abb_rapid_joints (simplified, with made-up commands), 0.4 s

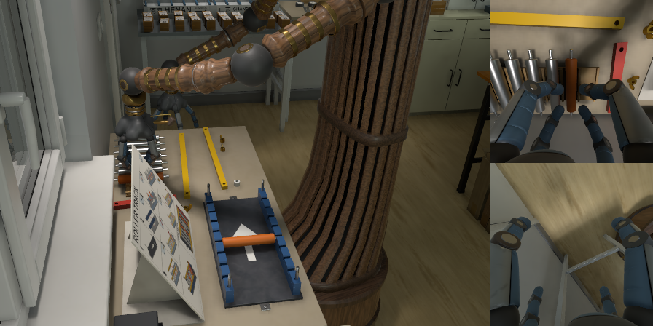R joints 102 46 -112 78 47 -66 -96, 418 -621 656, 0 0 -100, 0 100 0, 195, tips 0 -110 179, 109 0 179, 0 109 179, -109 0 179. L joints 10 67 -98 65 72 -73 -1, 727 -52 864, 0 0 -100, -49 87 0, 49, tips 0 34 179, 34 0 179, 0 -34 179, -34 0 179. Torso joints 480. Base. Camera 1090 1406 1753, -39 -76 -51, -90 44 3
T_ROB_R: MoveAbsJ [101.7,46.1,-111.9,77.6,47.2,-65.6,-95.5], v10, fine, tool0;
T_ROB_R: g_MoveTo 195.4;
T_ROB_R: Set_thumb [0.0,-109.6,178.9];
T_ROB_R: Set_index [109.4,0.0,179.0];
T_ROB_R: Set_middle [0.0,109.4,179.0];
T_ROB_R: Set_ring [-109.4,0.0,179.0];
T_ROB_L: MoveAbsJ [9.7,67.1,-98.3,65.2,71.8,-73.2,-0.7], v10, fine, tool0;
T_ROB_L: g_MoveTo 48.8;
T_ROB_L: Set_thumb [0.0,34.2,178.5];
T_ROB_L: Set_index [33.7,-0.1,178.7];
T_ROB_L: Set_middle [0.3,-34.3,179.0];
T_ROB_L: Set_ring [-33.8,0.4,178.6];
Set_torso [479.7];
Set_base [0.0,0.0,0.0];

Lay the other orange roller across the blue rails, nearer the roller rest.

T_ROB_L: MoveAbsJ [8.9,66.0,-98.8,63.0,71.5,-71.7,-1.6], v50, fine, tool0;
T_ROB_L: g_MoveTo 39.5;
T_ROB_L: Set_thumb [0.0,32.2,177.5];
T_ROB_L: Set_index [29.2,-0.1,177.2];
T_ROB_L: Set_middle [0.3,-29.3,177.5];
T_ROB_L: Set_ring [-29.8,0.4,177.1];
Set_base [0.0,0.1,0.0];
